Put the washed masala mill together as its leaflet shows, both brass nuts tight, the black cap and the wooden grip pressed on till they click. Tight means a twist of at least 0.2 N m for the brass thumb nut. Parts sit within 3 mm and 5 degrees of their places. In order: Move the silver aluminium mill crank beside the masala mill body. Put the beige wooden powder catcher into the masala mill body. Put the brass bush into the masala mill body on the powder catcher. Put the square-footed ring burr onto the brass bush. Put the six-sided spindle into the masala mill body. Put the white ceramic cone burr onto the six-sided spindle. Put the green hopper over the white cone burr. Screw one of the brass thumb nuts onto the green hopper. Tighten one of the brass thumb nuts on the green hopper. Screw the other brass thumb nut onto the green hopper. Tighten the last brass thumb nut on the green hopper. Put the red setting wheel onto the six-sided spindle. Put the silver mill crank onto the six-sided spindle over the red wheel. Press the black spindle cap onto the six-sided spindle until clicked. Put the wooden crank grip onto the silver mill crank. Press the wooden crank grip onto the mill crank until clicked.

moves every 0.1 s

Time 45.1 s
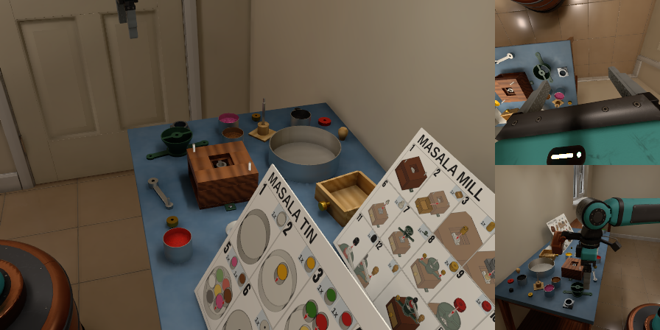C536 R420621563500600500459500591110

R499499499500500500460
R500492497500500500460
R501482494500500499460
R504472484501500498460
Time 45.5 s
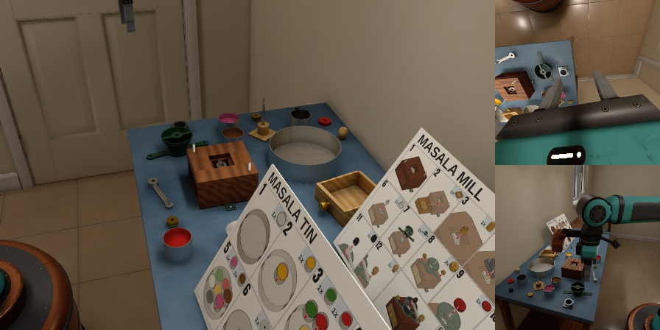C536 R420618562500600500459500591047

R508466472502499496460
R513465459503499495477
R516466450503499494500
R518469445503499493500
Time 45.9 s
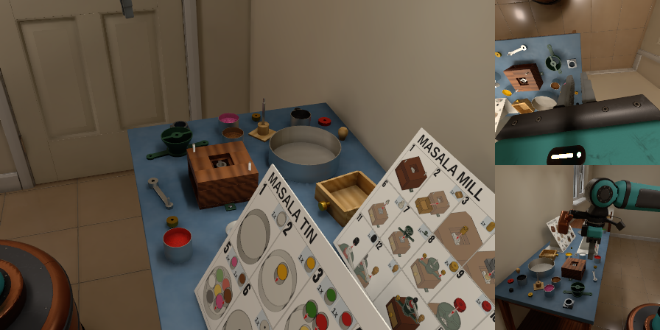C536 R425606548506600503458499591014

R518471442503498493500
R518474441502498494500
R519475441502498495500
R519476441501499496500
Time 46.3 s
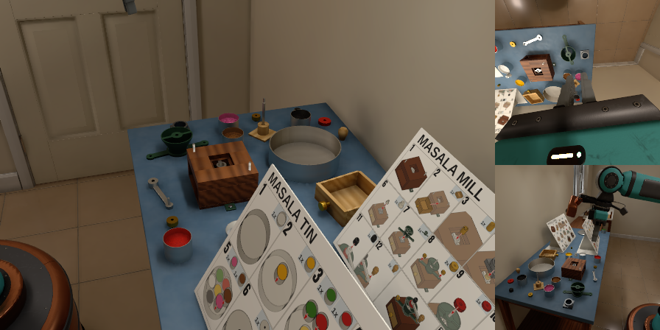C536 R432597527513599507456499590014

R518476441501499497500
R517476441
R517476441499499500500
R517476440498499501500
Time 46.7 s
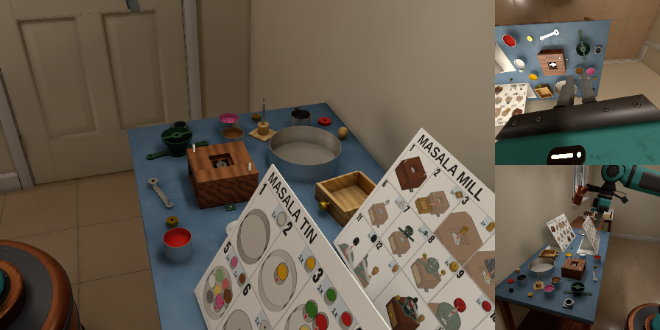C536 R438589506514599508455499589014

R517477440497498503500
R516477440497498504500
R516477440497498505500
R516477440497499505500
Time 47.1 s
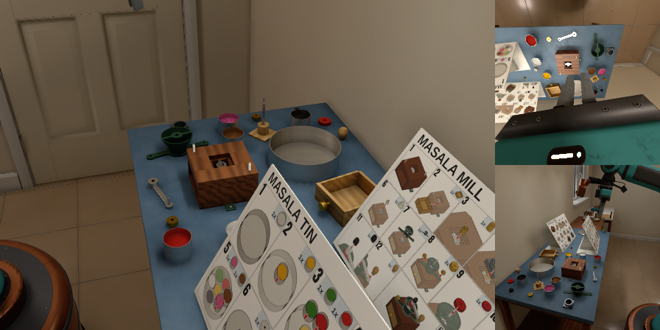C536 R445581485509599506453499588014

R516476440496499506500
R515477443496499505500
R514478447497499505500
R511481456498499503500
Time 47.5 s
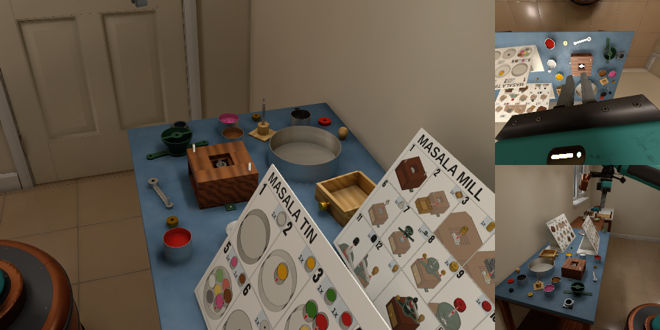C536 R450573465503600502452499588014

R509485466498499502500
R506490479
R502494490
R500497497
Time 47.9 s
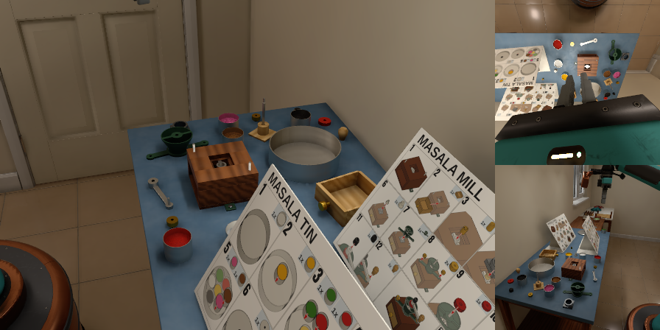C536 R452570458502600501451500587014

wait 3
R498499500
hold
R497498501
hold
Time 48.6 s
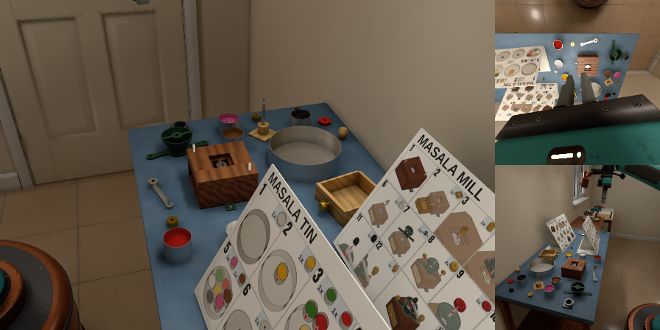C536 R452570458502600501451500587014

hold
hold
R499498500500501500531
R498493501
R498489503501502498500
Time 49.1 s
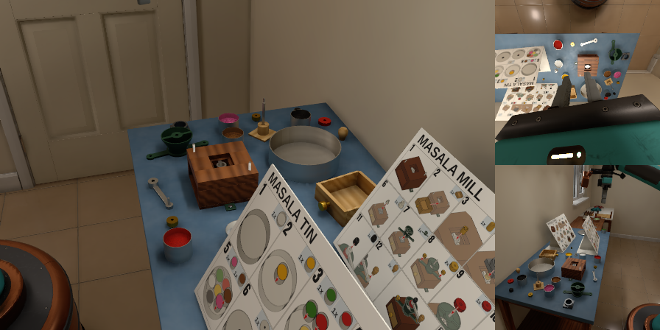C536 R452569458502600501452500588037

R497495506502505496500
R496508509503508493500
R494524512504510491500
R493535515505512488500
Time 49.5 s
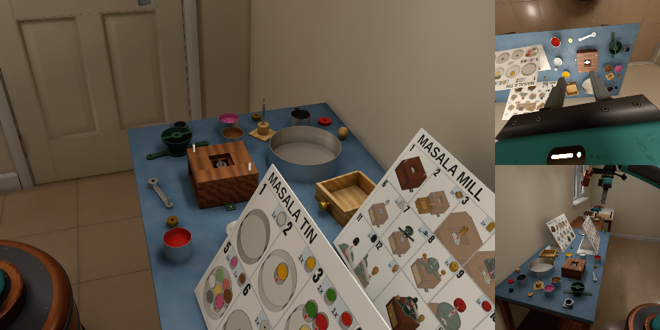C536 R451571461509600504459500591045

R493545517505514487500
R494550517505515486500
R494555517504515486500
R493558517503516486500
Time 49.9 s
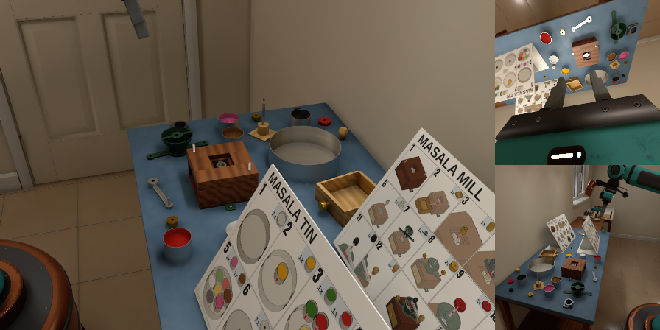C536 R450588466525597506476500597045

R492560517502516486500
R492561517502517487500
R492561517501516487500
R492562517500516488500
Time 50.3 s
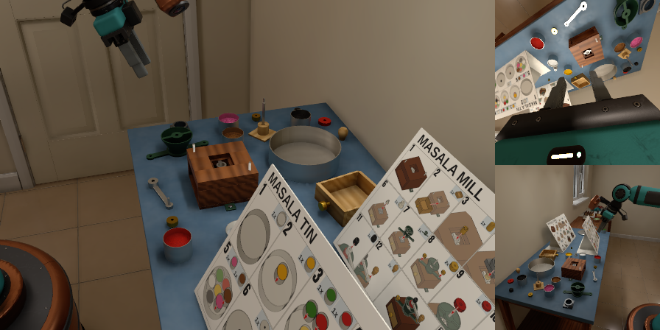C536 R447610472541591502496500600045

R491562516499516489500
R491561515499517490500
R491560514499516491500
R492558514499516491500
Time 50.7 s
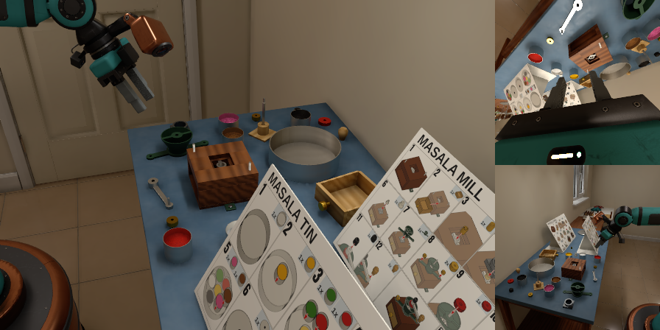C536 R445632478552585491517500599045

R492557513499515492500
R492555513498514493500
R492555512498514494500
R493555511498513494500
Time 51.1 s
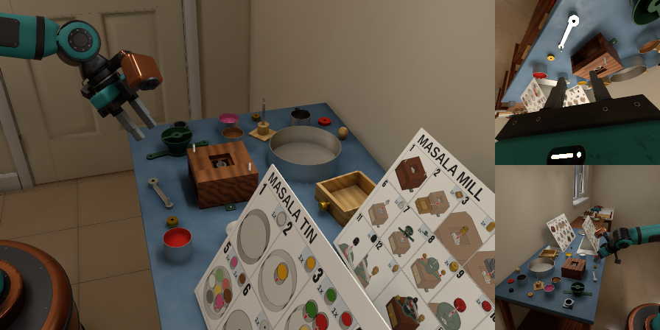C536 R442653483557580479534500594045

R495555509498512495500
R496552507498510496500
R497543504499507497500
R499532502500504498500
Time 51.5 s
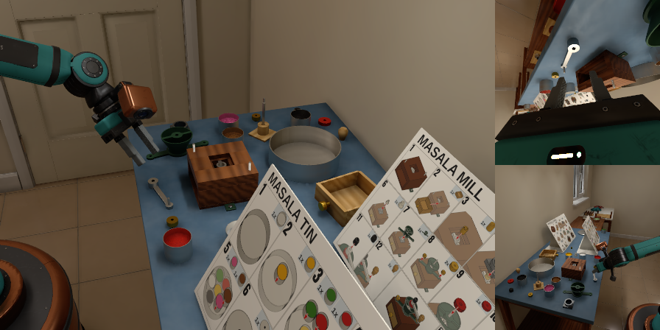C536 R441671486558576470546500589045

R499518500
hold
hold
hold
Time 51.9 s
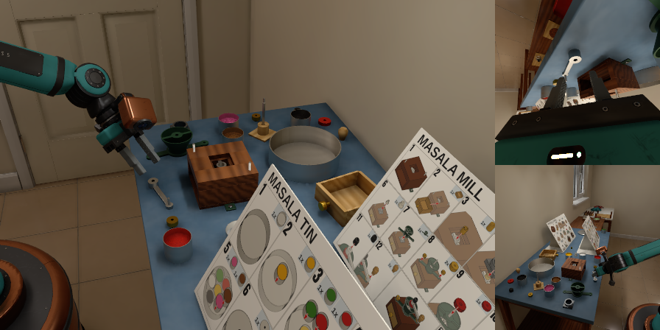C536 R441676486558575469547500588045

hold
hold
R500499499
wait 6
R502510500
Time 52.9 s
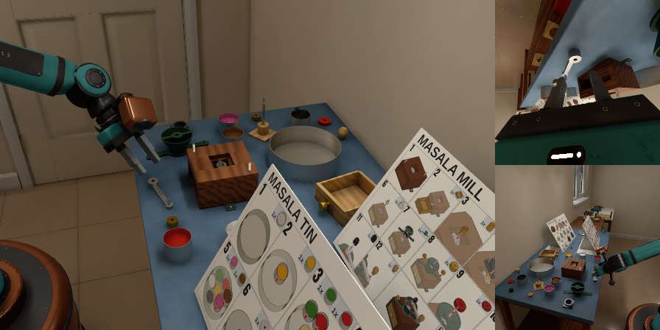C536 R441676485558575469547500588045

R503522500
R504530499
R503529498
R501518498
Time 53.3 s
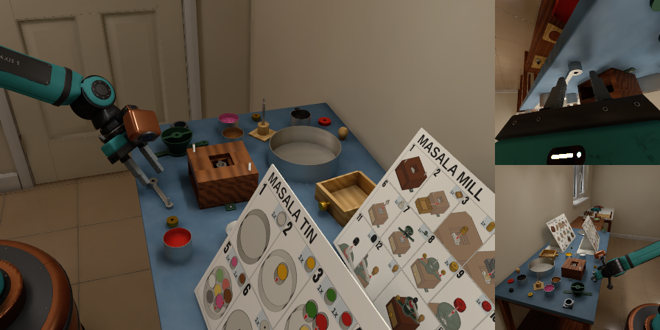C536 R442685485558575469547500588045

R500508499
hold
hold
R499499500500500500460
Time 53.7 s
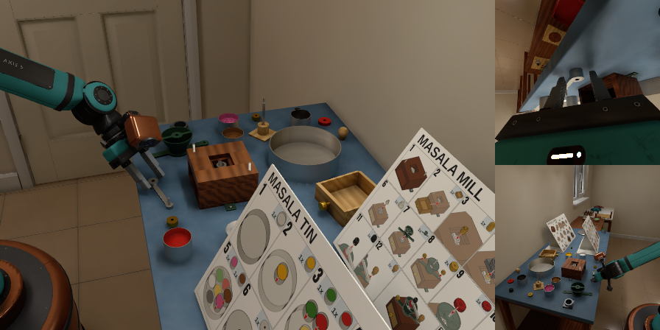C536 R443687485558575469547500588045

R499499500500500500460
R499499500500500500460
R499499499500500500478
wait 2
R500499500
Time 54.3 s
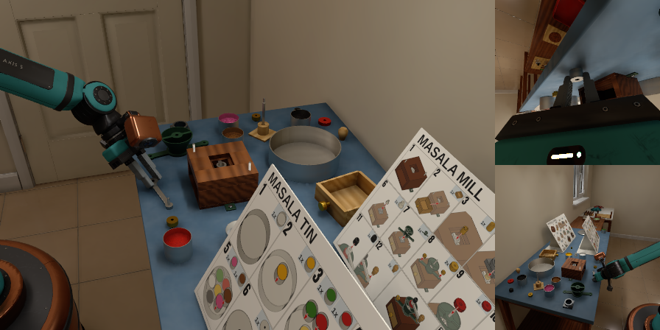C536 R442687485558575469547500588021

hold
hold
R499489500
R497479501500499500500
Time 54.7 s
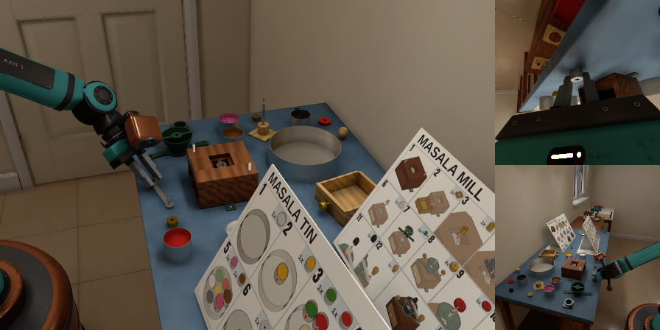C536 R443687485558576469547500588021

R496473504500495500500
R494476507500490500500
R492483510500485500500
R490490513500481500500
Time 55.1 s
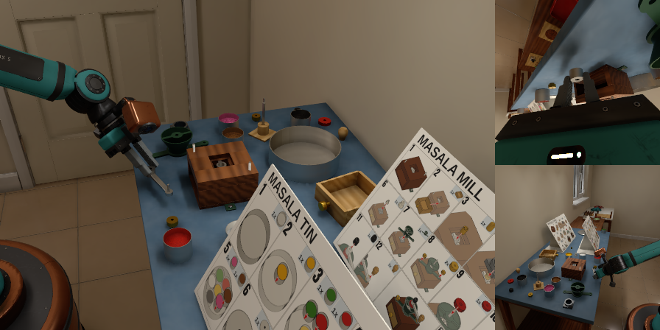C536 R441679487560576475538500592021

R489494515501478500500
R489496517501476501500
R489496516501476501500
R488496516500476501500
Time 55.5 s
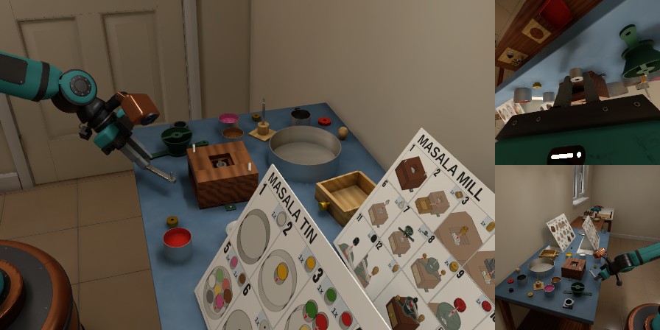C536 R437678493564577493511500599021

R489496515500478500500
R489497514501480500500
R491498512501482500500
R491498511500483501500
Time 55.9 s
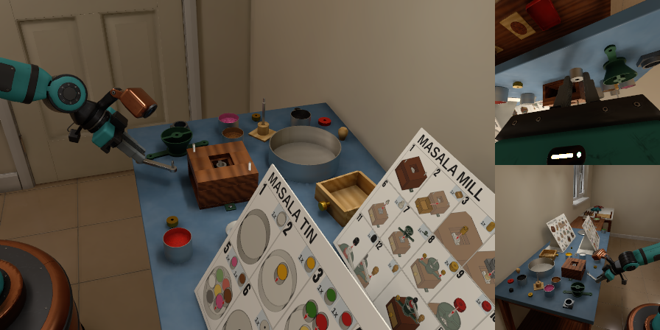C536 R434677498563577509486500599021

R493498510500483501500
R494498509500484500500
R496499508500485500500
R498499507500486500500
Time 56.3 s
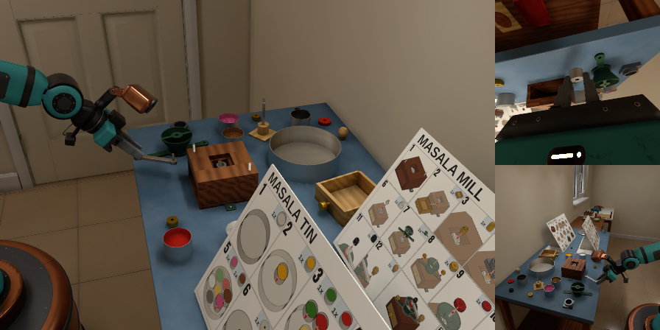C536 R432677501560577521467500594021

R500500506500486500500
R503499505501486500500
R505499504501486499500
R508499504500487499500
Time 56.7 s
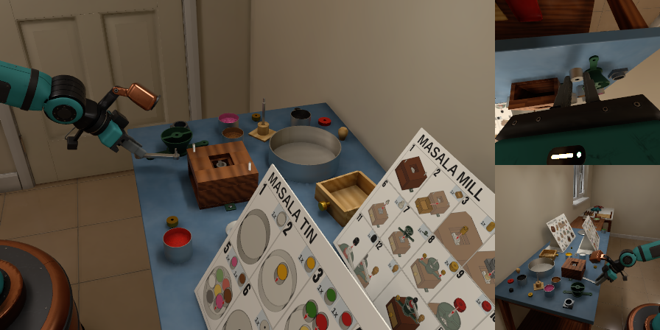C536 R433677504555577532451499587021

R511500502500487499500
R515500501500486499500
R518500499501485499500
R520502498501485499500
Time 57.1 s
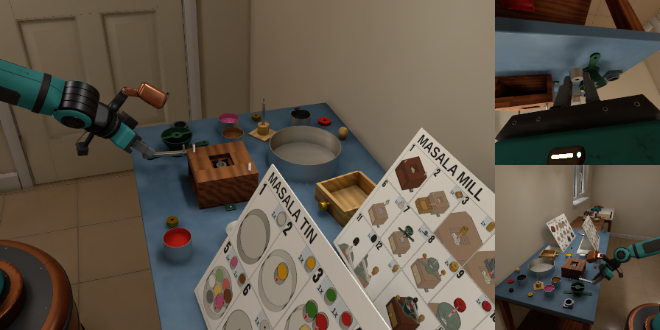C536 R438677504550577541437500578021

R519508497501488499500
R516514498501490499500
R509520498
R503521499
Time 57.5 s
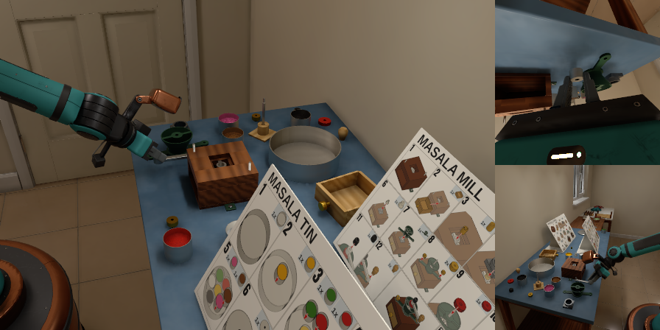C536 R444682504545576548427500569021

R499518499
R499513500
hold
R499503500
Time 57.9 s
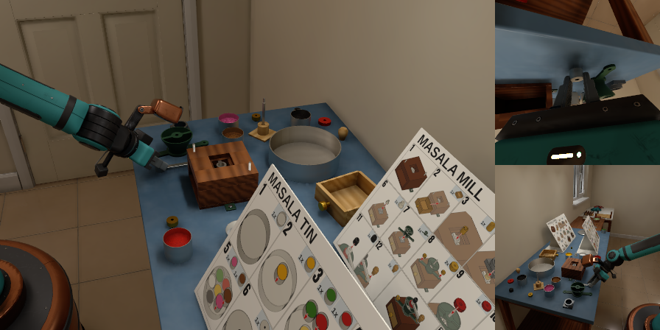C536 R444687503545576548427500569021

hold
hold
hold
R499500500499499500513
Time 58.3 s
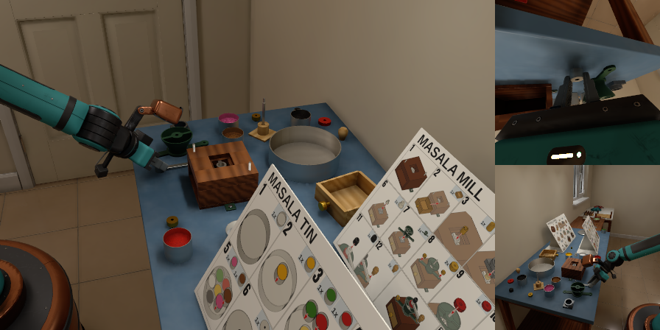C536 R444687503545575548427500569021

hold
hold
R500499500500500500500
hold
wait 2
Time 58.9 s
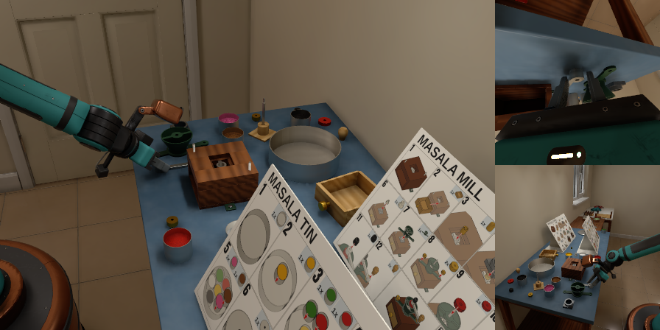C536 R444688504544576548427500568034

R499488499
R499476499
R502463498500501500500
R506458495500502500500
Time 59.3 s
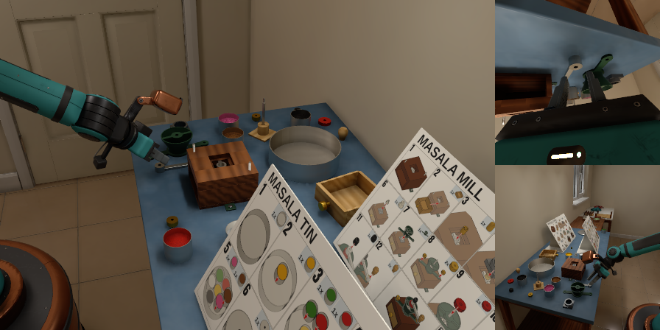C536 R444679503545576547427500569034

R518455488500504500500
R530453482501506499500
R543456478501507499500
R551462477501508499500
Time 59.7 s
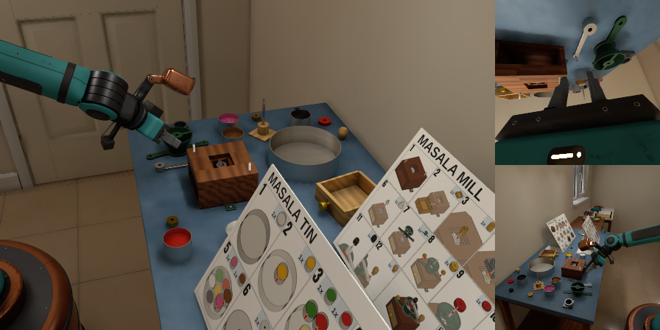C536 R455664497548575545432500573034

R558472479500508499500
R562479482500508499500
R564488485500507499500
R566493486500507499500
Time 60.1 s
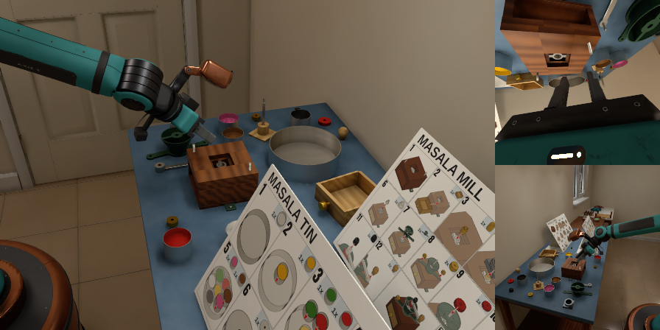C536 R478657491552575540439500579034

R566499487500507499500
R566502487500507499500
R566504487500506499500
R566506487500506499500
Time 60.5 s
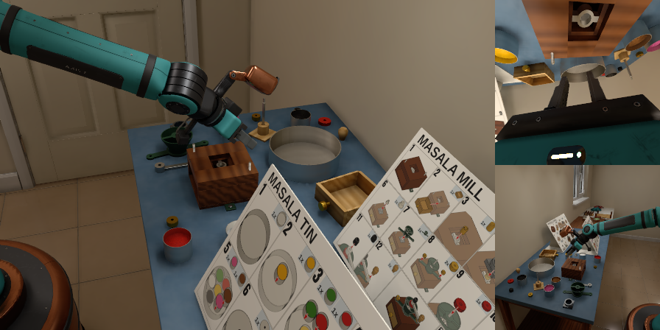C536 R502658486555575536445500584034

R566507487500505500500
R565508488500505500500
R565508487500505500500
R564508488500506499500
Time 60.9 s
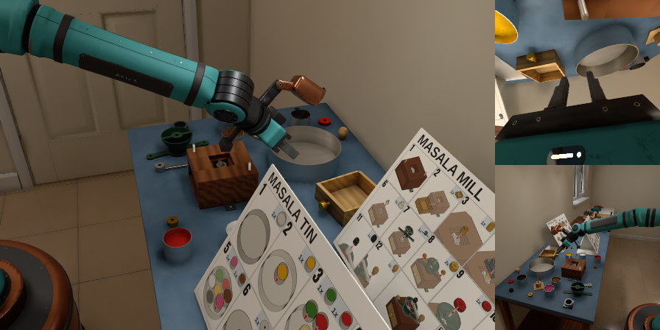C536 R525662482557576533451499587034

R560510488499505499500
R553513490500504499500
R539517493500503500500
R525518496
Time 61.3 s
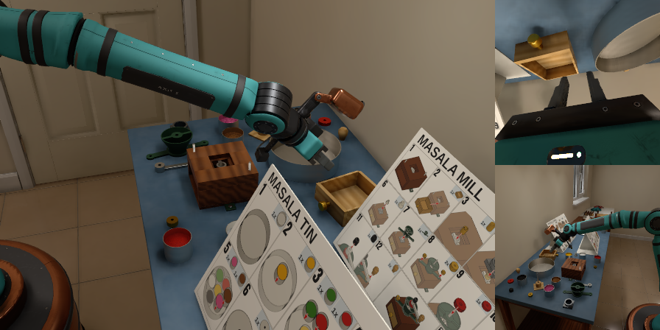C536 R544667478558576530455499589034

R511512500
hold
hold
hold
R499499500
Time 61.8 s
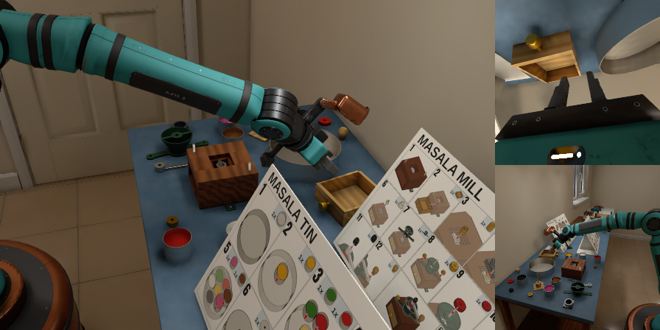C536 R545670478558576530455499589034

R499500500499500500496
R501507501
R503516503
R504526503
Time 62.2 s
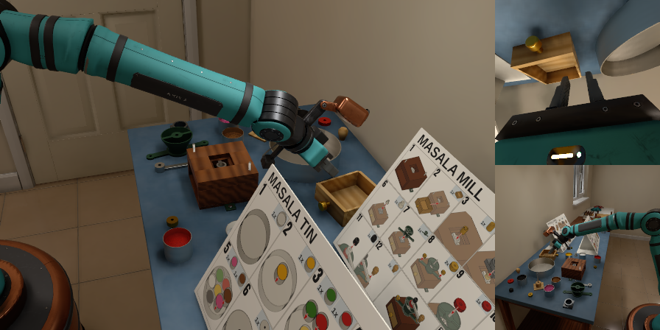C536 R546672478558576529455500589030

R504530503
R502528502
R501523502
R500513501
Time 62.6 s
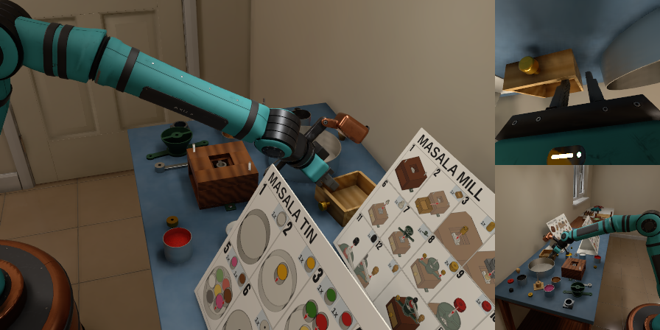C536 R548683479558576529455500589030

hold
hold
R499498500
hold
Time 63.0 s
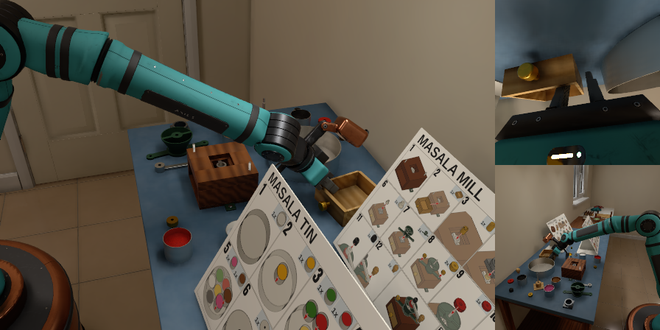C536 R548684479558576529455500589030

R499498500500500499469
hold
hold
hold
hold
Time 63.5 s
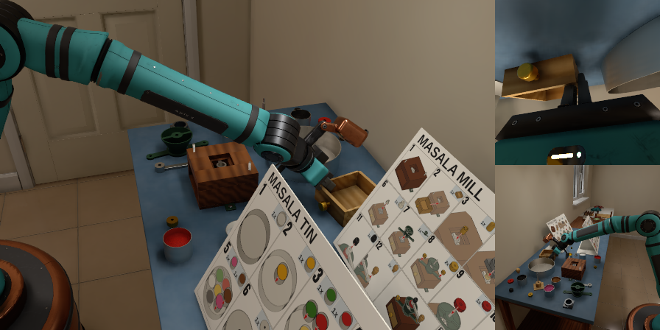C536 R548684479559575529455500589004

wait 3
R499498501
hold
hold
R497487500
R496474500
R493457500
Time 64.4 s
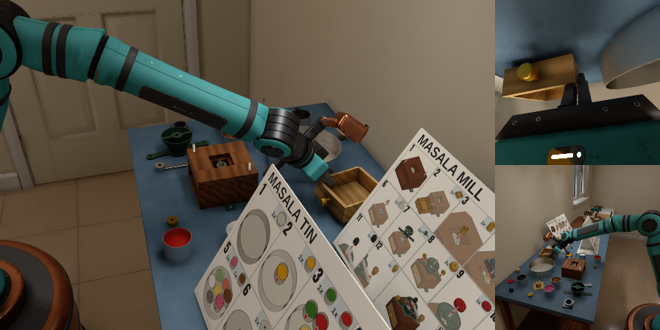C536 R547679479559575529455500589004

R489447501500501500500
R479443502
R469443503500502499500
R456451504
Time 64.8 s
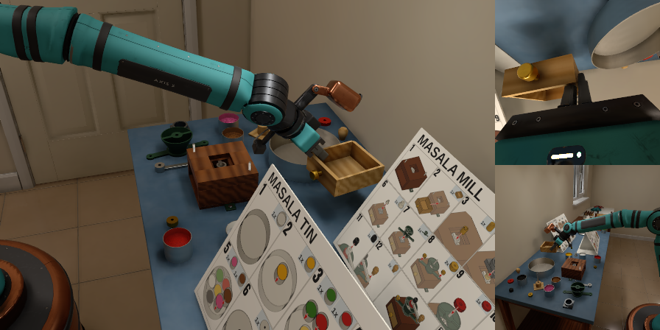C536 R539661480559575529457500590004

R447461504500502499500
R440474505500503500500
R436482505500503500500
R434488506499503500500
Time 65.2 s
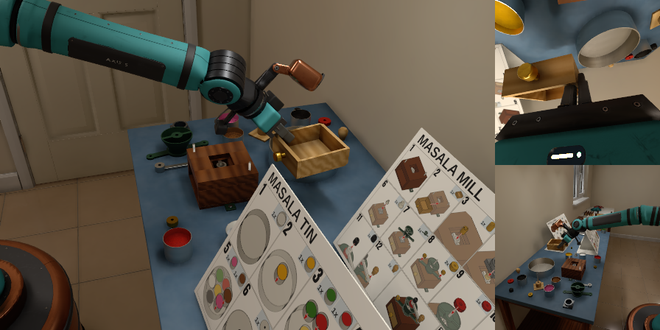C536 R519652481561575527460500592004

R433489506499503500500
R433491505500503500500
R433492505500503500500
R433495504500503500500
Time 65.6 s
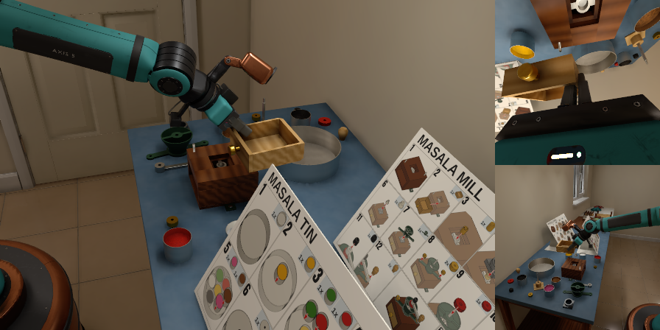C536 R495649483562575524464500593004

R433496505
R433499504499502500500
R433500504499503500500
R433502503500503500500
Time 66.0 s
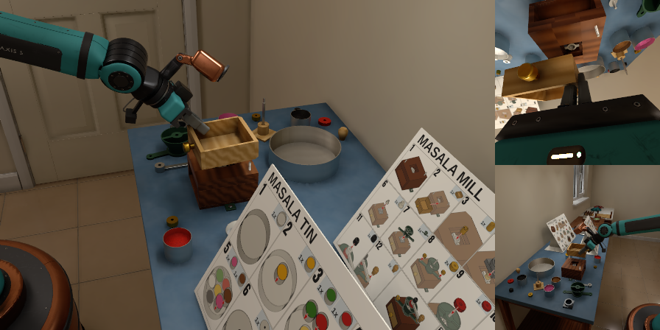C536 R472649484563575521467501594004

R433502503500503500500
R433505503500503500500
R435508504
R442519504500502500500
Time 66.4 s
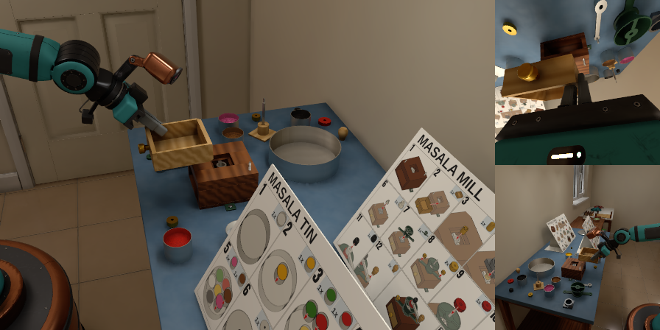C536 R448652486564575520470500595004

R453530504500502500500
R470545504
R485553504
R497553503
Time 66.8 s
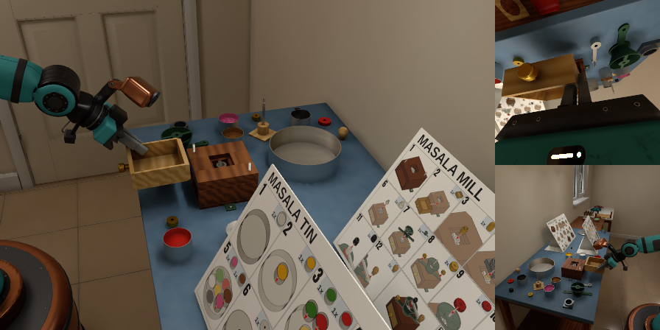C536 R438667487564575519472500596004

R503546502
R504537501
R502528500
R499517500
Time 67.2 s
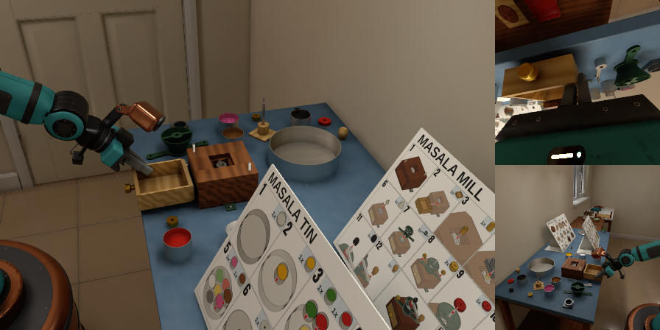C536 R440681488564575519472500596004

R499506499
hold
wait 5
R500499499
hold
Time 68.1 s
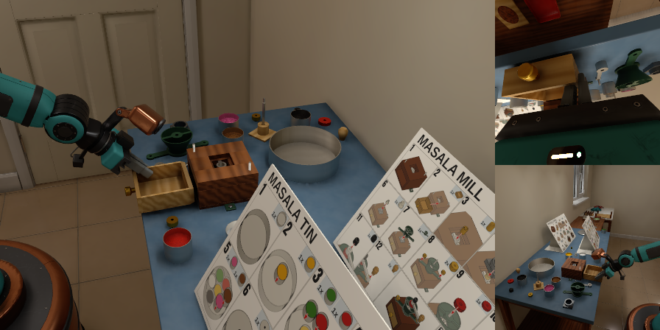C536 R440682487564575519472500596004

hold
R499499500
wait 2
R500499500499501500500
R503500500499502500500
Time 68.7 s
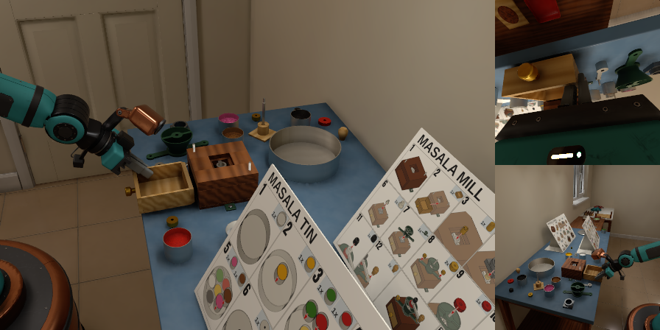C536 R440682488564575518472500596004

R505500500499503500500
R506500501499503500500
R506499501
R505498502
